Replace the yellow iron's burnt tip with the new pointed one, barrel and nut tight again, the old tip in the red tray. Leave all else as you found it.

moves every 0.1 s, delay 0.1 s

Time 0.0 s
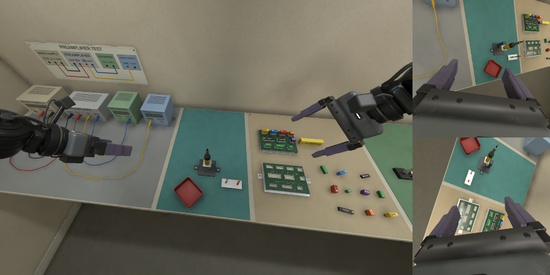C554 R568581311454588514462466586094e627526228 L437596310545581537587470461094e359547226

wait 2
L499500500
L498500501500499499500
L497501501500498499500
L496501501500498499500e499502497
L495502501500498499500e498502495
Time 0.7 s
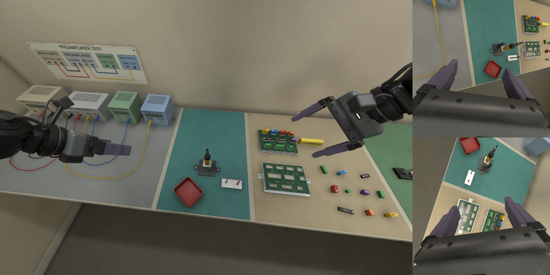C554 R568581311454588514462466586094e627526228 L437596310546581538587469462094e358549226

L494502502500497498500e498506496
L494502502500496497500e498509496
L494503502500496497500e497510495
L495504503500496497500e497510496
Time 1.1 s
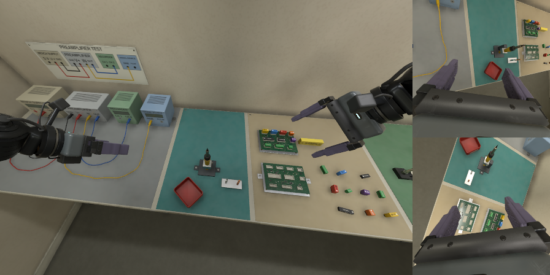C554 R568581311454588514462466586094e627526228 L434597311546579540588466466094e357551223

L495504503499496497500e497511498
L496504503499496497500e496513498
L497506503499496496500e496516498
L498507503499496496500e497516499
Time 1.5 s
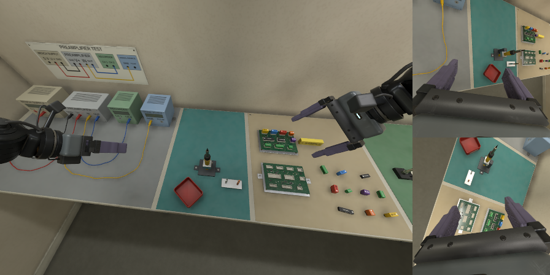C554 R568581311454588514462466586094e627526228 L432598312547577542588462471094e356556222

L501507503499497496500
L503507503499497496500e499515503
L506507504499498496500e500517506
L509508504499499496500e500517508
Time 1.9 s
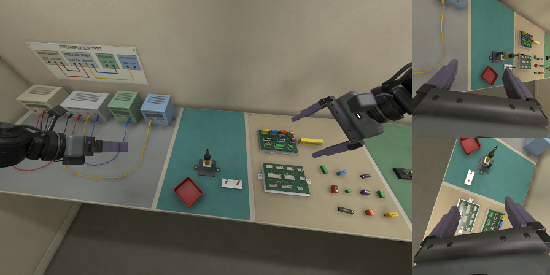C554 R568581311454588514462466586094e627526228 L432602314550575544586455477094e355563223

L511509504499499496500e501517509
Re500499500 L513508504499499496500e502514511
Re499500500 L516508504498500497500e503512514
L518506504499501498500e504512516
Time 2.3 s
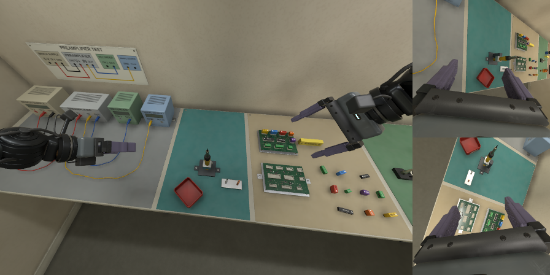C554 R568582310454588514462466586094e628526228 L436606315554572543584450479094e356571227

L521506504499502499500e505510520
L521507503498503500500e506506520
L521505503499503500500e507504522
L521505503499503501500e508502522
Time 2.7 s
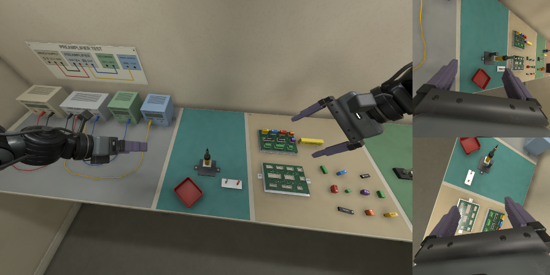C554 R568581311454588514462466586094e627526228 L444608317556572541582448478094e358574235

L521505502500503502500e508497522
L520504502500504504500e509494522
Re500501500 L518504502500504505500e510491521
L516504503501503505500e509489519
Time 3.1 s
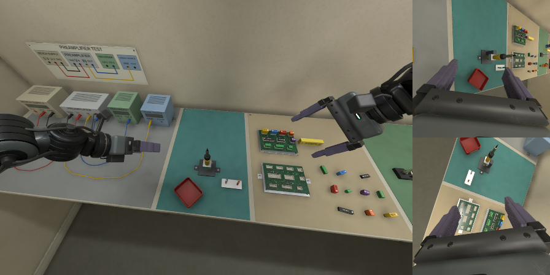C554 R568581310454588514462467586094e627526228 L455610318556574537583450474094e362574245

L514504502501502506500e509487518
L511504502501502507500e509485517
L508502503502502508500e509481515
L505502504502502508500e509480513
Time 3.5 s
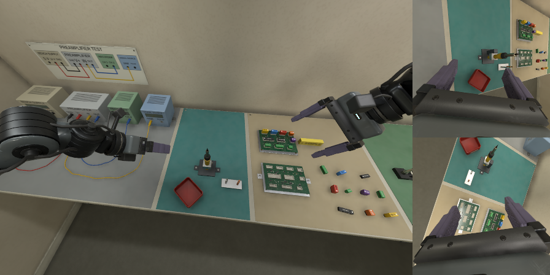C554 R568581310454588514462467586094e627526228 L461612319551579535586459470094e366568253

L502502504502501508500e509480511
L499501505503501509500e510479510
L496500505503500509500e509480508
L494500505503500508500e508481505
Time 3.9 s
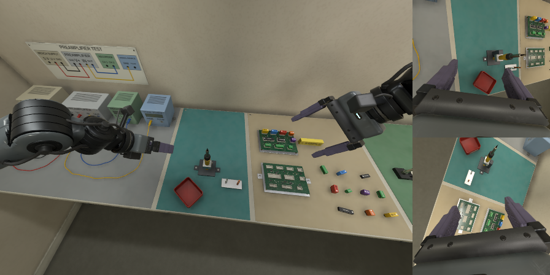C554 R568581311454588514462466586094e627526228 L462613321541583538590471466094e370559258

L492499506503499508500e508480504
L491498506503499508500e508481503
L491498506503499507500e508482502
L490498506502498507500e506483501
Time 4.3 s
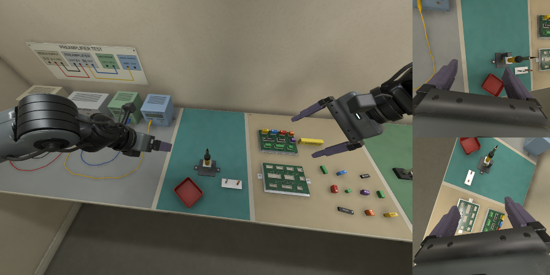C554 R568581311454588514462466586094e627526228 L459613324530586542593484466094e374550260

L490497505502498506500e506484500
L490496505502498506500e504486499
L491496504502499505500e504488499
L492497504502499504500e504490499
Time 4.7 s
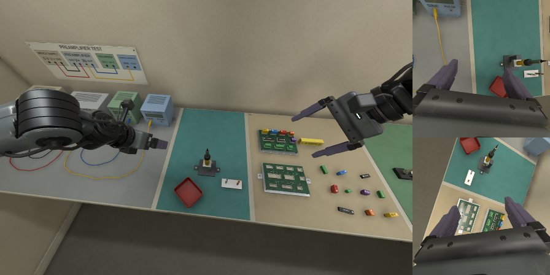C554 R568581311454588514462466586094e627526228 L454611326520587545595494469094e376544260

L494498503502499503500e502493499
L495499502501499502500e502495499
L497499501
hold
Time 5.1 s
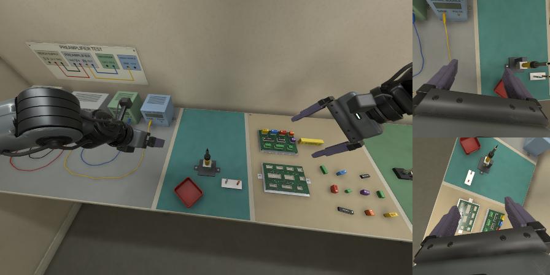C554 R568581311454588514462466586094e627526228 L451610328516587548595499470094e377540259

hold
R491504503496517503466 L500500500500500501460
R481509507492534506500 L500500500500500501460
R476512508491543508500 L500500500500500500460
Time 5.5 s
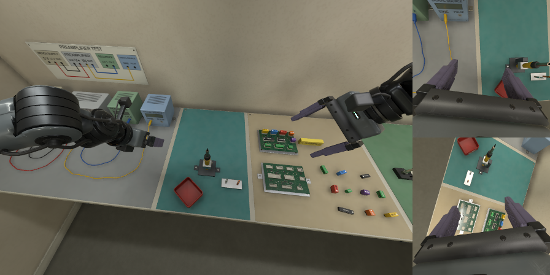C554 R568581311454588515465467588094e628527228 L451610328515587548595500470094e377540259

R475512508490547508500
R475512508490548509500e495500511 L500500500500500500460
R475512509490548509500e489494515 L500500500500500500462
R476512508491548510500e484492520
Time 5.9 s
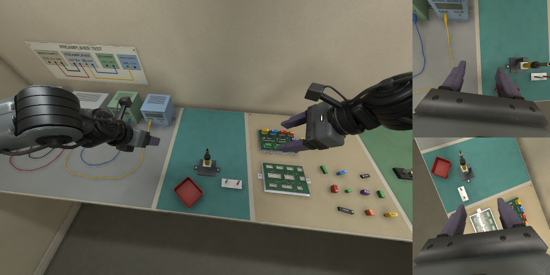C554 R556587315461586533540483590060e629531232 L451610328515587548595500470056e377540259

R476513507491548510500e478490524
R477513507490549510500e471487529
R477513506490549510488e465487531
R477512506491548510500e460488532
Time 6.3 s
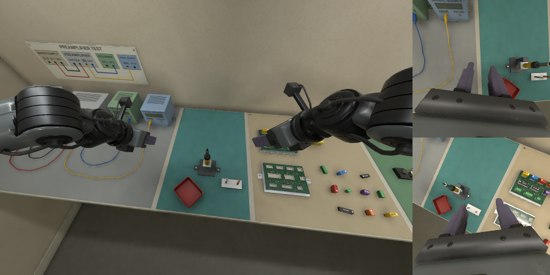C554 R546592317475587543587500549060e619526242 L451610328515587548595500470032e377540259

R477513505492548510500e457491532
R477513504492549510500e454494531
R476513504492549510500e450490524
R476513503492548510500e449491520
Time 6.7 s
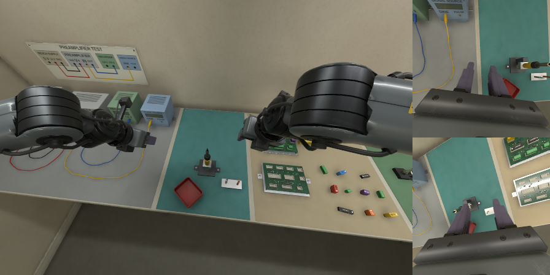C554 R536598320494591542596517477048e600522256 L451610328515587548595500470032e377540259

R476513503492548510500e450494516
R476514503492549510500e452496513
R475512503493549510500e456501513
R474512503493548510500e461506512
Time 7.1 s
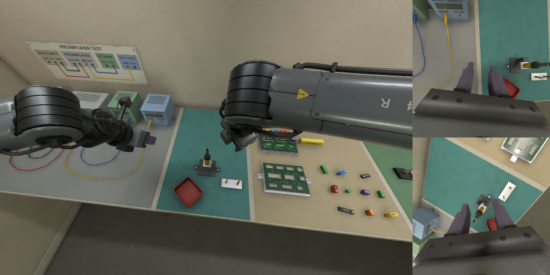C554 R524605321508596527544521412048e578519263 L451610328515587548595500470032e377540259

R475513502493548509500e466510511
R474512502493549509500e471515512
R474512503494548509500e477516511
R476511503494545508500e482516509
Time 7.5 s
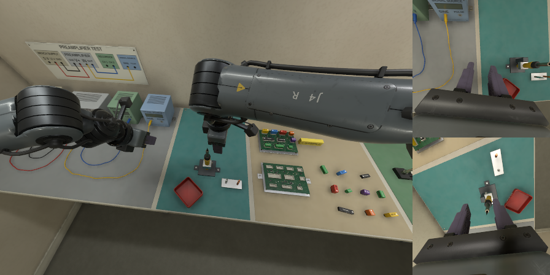C554 R514609322509599512479513403048e563523268 L451610328515587548595500470032e377540259

R479510502495539507500e489517509
R487506502497523505500e496511506
R496502501e500503502
Re501501501
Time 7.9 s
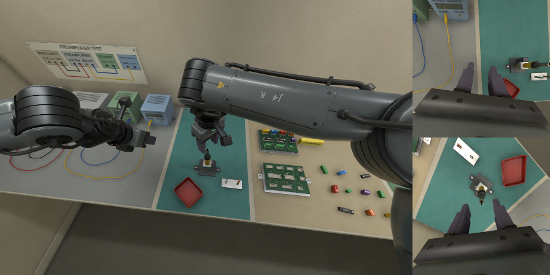C554 R504614323500600500425500434048e557530272 L451610328515587548595500470032e377540259

hold
hold
R500511501500500500494
R500522501
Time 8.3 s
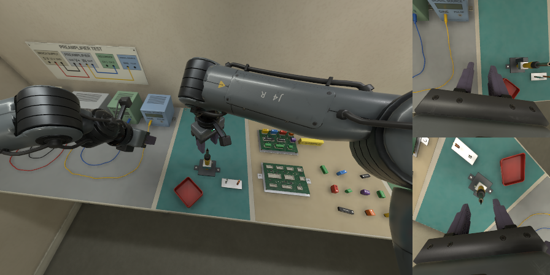C554 R504614323500600500424500435048e557530272 L451610328515587548595500470032e377540259

R499527500
R499527501501500500500
R500528501
R500527500
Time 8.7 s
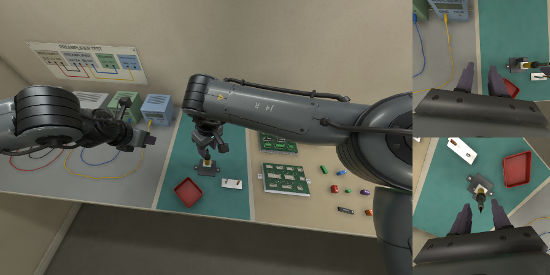C554 R503625324500600500424500435042e558536275 L451610328515587548595500470032e377540259

R500525500
R500522500e498510504
R500513500
hold
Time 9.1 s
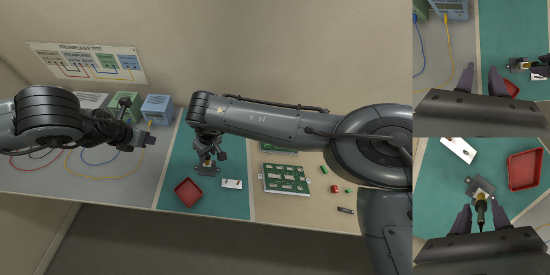C554 R504635324500600500424500435042e558542277 L451610328515587548595500470032e377540259

hold
R501500500500500500460
R500500500500500500460
R500500500500500500460
hold
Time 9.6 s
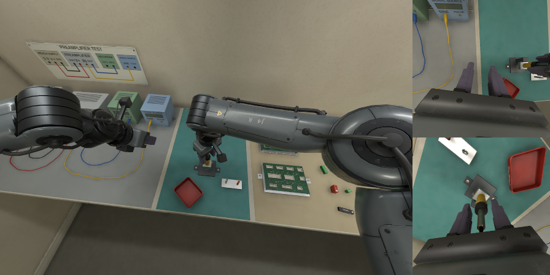C554 R504637324500600500424500435042e558543278 L451610328515587548595500470032e377540259

R500500500500500500472
hold
hold
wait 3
R500500500500477500500
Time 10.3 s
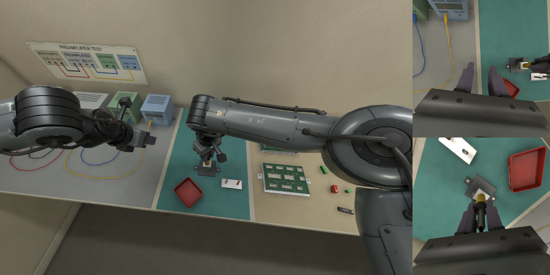C554 R504637324500600500424500435023e558543278 L451610328515587548595500470032e377540259

R500500500500454500500
R500500500500446500500e491484493
R500500500500445500500
R500500500500445499500
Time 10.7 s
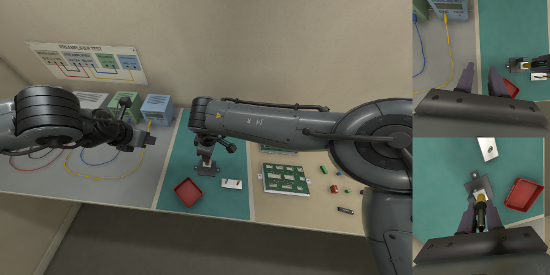C554 R504637324499600500480500402023e556538276 L451610328515587548595500470032e377540259

R500500500500446499500e495494497
R500500500500446500500e499499500
R500500500500445500500e500500500
R500500500500445500500e500500500
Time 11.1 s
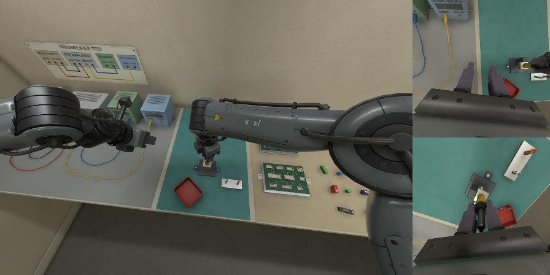C554 R504637324500600500558500419023e553535274 L451610328515587548595500470032e377540259

R500500500500445500500e501501500
R500500499500445500500e500500500
R500500499500445500500e500498499
R500500499500445500500e500499500
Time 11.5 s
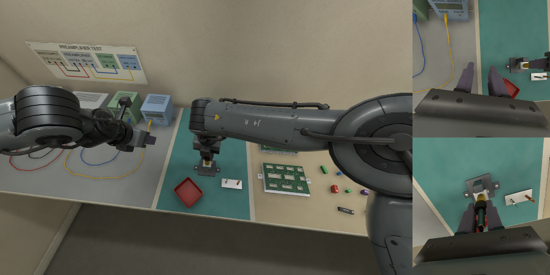C554 R504637324500600500598500479023e553535274 L451610328515587548595500470032e377540259

R500500499500445500500e500499500
R500500499500445500500e501500500
R500500499500445500500e500500500
R500500499500446500500e500499499
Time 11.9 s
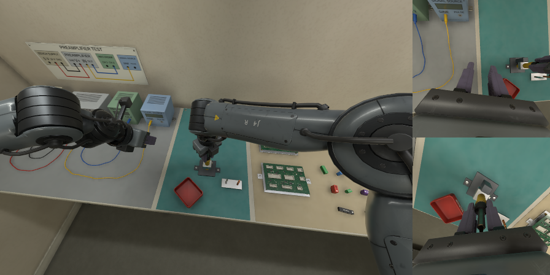C554 R504637324500600500575500566023e553535274 L451610328515587548595500470032e377540259

R500500500500446500500e500499499
R500500500500445500500e501500500
R500500500500445500500e502500500
R500500500500445500500e500500500
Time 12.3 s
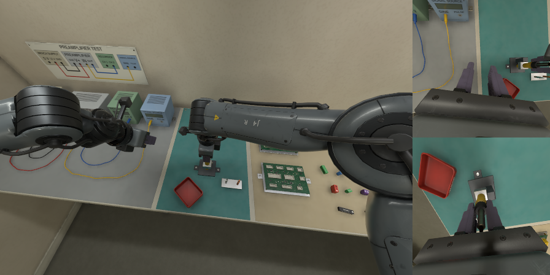C554 R503637324500600500502500600023e553535274 L451610328515587548595500470032e377540259

R500500500500445500500e500498499
R500500500500445500500
R500500500500449500510
R500500500500468500500
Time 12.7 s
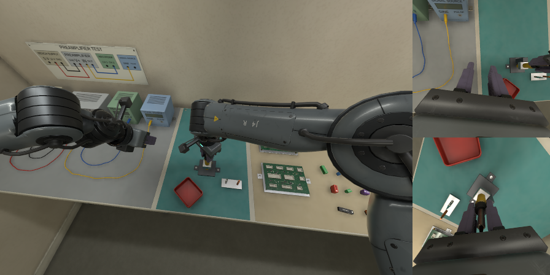C554 R503637324500600500435500576023e552534273 L451610328515587548595500470032e377540259

hold
hold
hold
hold
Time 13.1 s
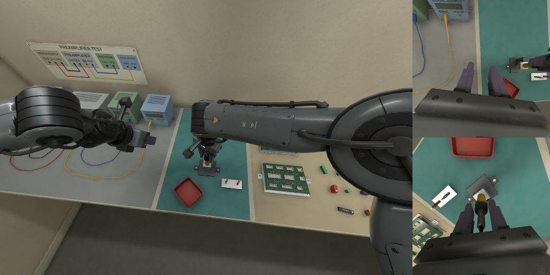C554 R504637324500600500416500554033e550532272 L451610328515587548595500470032e377540259

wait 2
R500500500500523500500
R500500500500546500500
R501500500500554500500
R500500500500555500500
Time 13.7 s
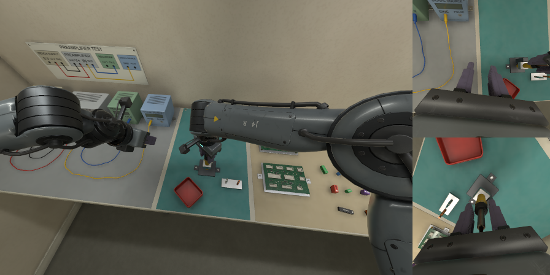C554 R503637324500600500439500579033e552534274 L451610328515587548595500470032e377540259

R500500500500555500500
R500500500500555500500
R500500500500555500500
R500500500500555500500
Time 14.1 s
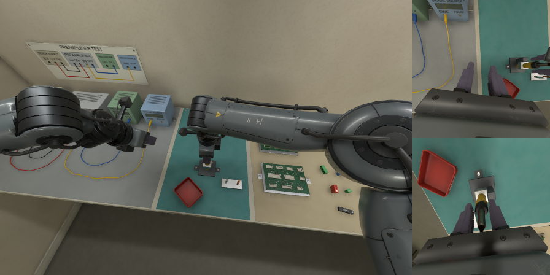C554 R503637324500600500518500598033e557541277 L451610328515587548595500470032e377540259

R500500500500554500500
R500500500500554500500e503507502
R500500500500555500500
R500500500500555500500e499500500
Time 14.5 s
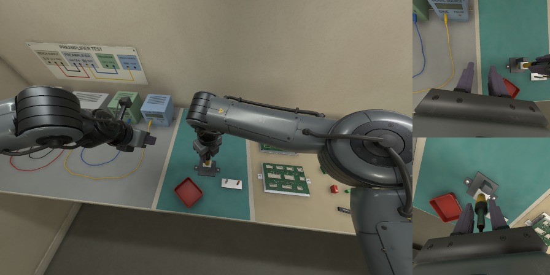C554 R504637324500600500585500552033e559546279 L451610328515587548595500470032e377540259

R501501500500554500500e498496499
R500500500500554500500e499500500
R499500500500555500500e499501500
R500500500500555500500e498499500
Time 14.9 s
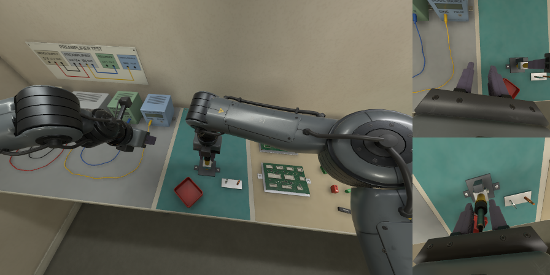C554 R504637324500600500599500483033e559546279 L451610328515587548595500470032e377540259

R500500500500555500500e500500500
R500500500500555500500e500500500
R500500500500555500500e499499500
R500500500500555500500e500501500
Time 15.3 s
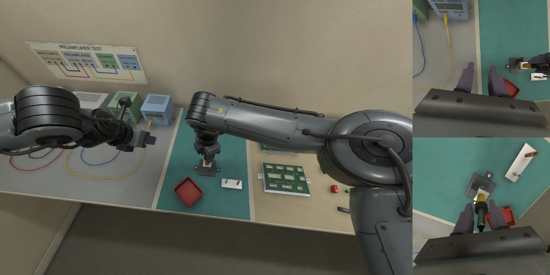C554 R504637324500600500544500410033e559546279 L451610328515587548595500470032e377540259

R500500500500555500500e500501500
R500500500500555500500e501501500
R500499500500555501500e501499500
R501500500500555501500e501499500
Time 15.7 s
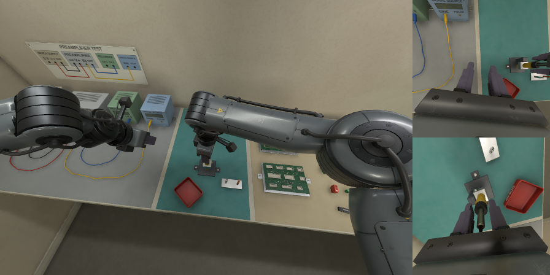C554 R503637324500600501463501407033e559546279 L451610328515587548595500470032e377540259

R501500500500555500500e500500500
R500500500500554500500e499500500
R499500500500554500500
R500500500500551500500
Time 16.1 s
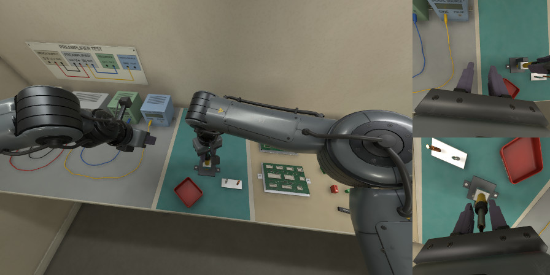C554 R504637324500600501410500456033e559546279 L451610328515587548595500470032e377540259

R500501500500532501500
R500500500500511501500
hold
R500500500500500500466
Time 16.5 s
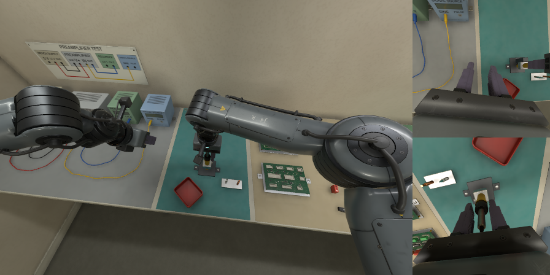C554 R504637324500600500401500514033e560550280 L451610328515587548595500470032e377540259

R500500500
hold
hold
hold
hold
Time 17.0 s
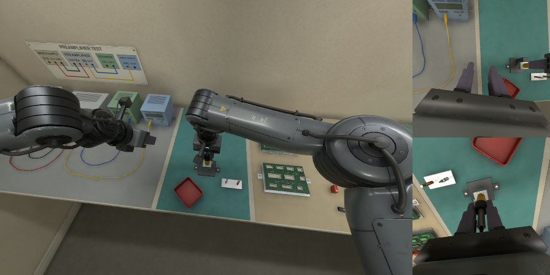C554 R504637324500600500401500514024e560550280 L451610328515587548595500470032e377540259

R500500500500496500500
R500500500500477500500e496491498
R500500500500456499500
R500500500500447499500
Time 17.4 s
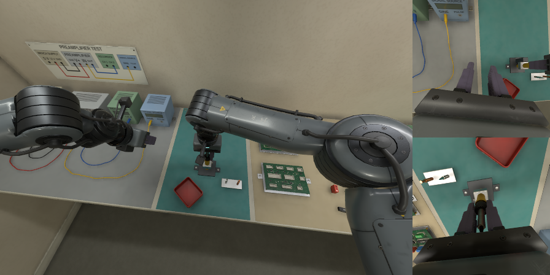C554 R503637324500600500400500499023e560548279 L451610328515587548595500470032e377540259

R500500500500445500500e494484495
R500500500500445499500
R500500500500445499500
R500500500500445500500
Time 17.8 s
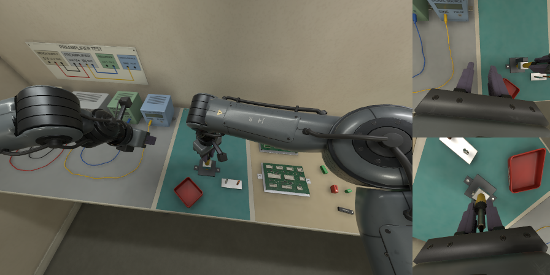C554 R504637324500600500433500426023e557542277 L451610328515587548595500470032e377540259

R500500500500445500500
R500500500500445500500e491485493
R500500500500446500500e493488494
R500500500500446500500e497496498
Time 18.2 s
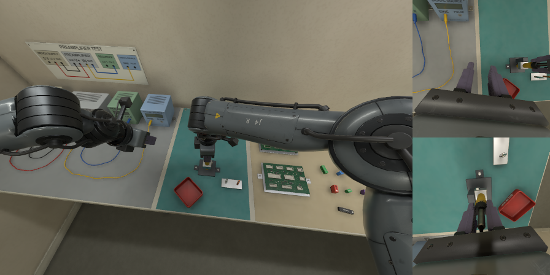C554 R504637324500600500499500400023e554536275 L451610328515587548595500470032e377540259

R500500500501445500500e499498499
R500500500501445500500e500499500
R500500500500445500500e501500500
R500500500500445500500e501500500
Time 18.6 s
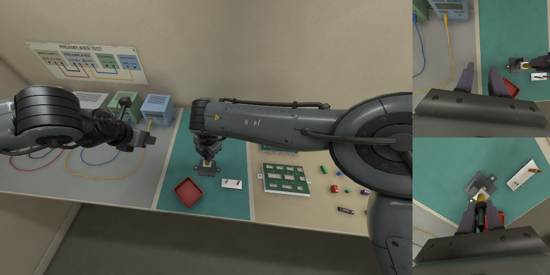C554 R504637324500600500580500440023e553535274 L451610328515587548595500470032e377540259

R500500500500445500500e501500500
R500500499500446500500e502502501
R500500499500445500500e501500500
R500500499500445500500e499498499
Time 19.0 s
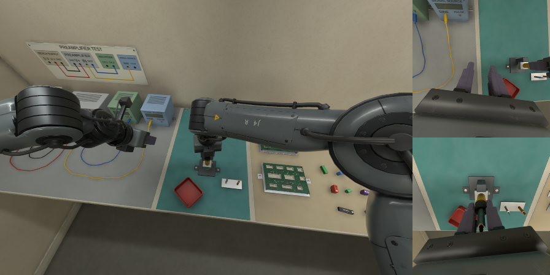C554 R504637324500600500600500509023e553535274 L451610328515587548595500470032e377540259

R500500500500445500500e500498499
R500500500500445500500e500499499
R500500500500445500500e501500500
R500500500500445500500e501500500
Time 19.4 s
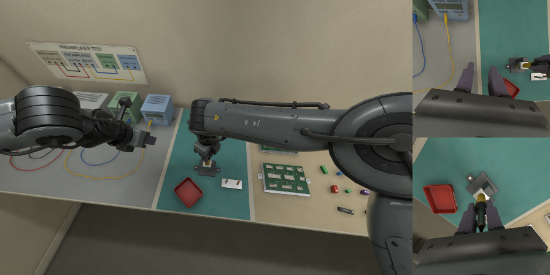C554 R504637324500600500552500586023e553534274 L451610328515587548595500470032e377540259

R500500500500445500500e500499500
R500500500500445500500e500500500
R500500500500445500500e501501500
R500500500500445500500
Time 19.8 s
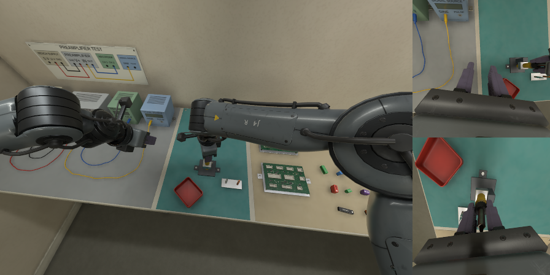C554 R503637324500600500481500598023e553535274 L451610328515587548595500470032e377540259

R500500500500449500510
R500500500500469500500
R500500500500489500500
hold
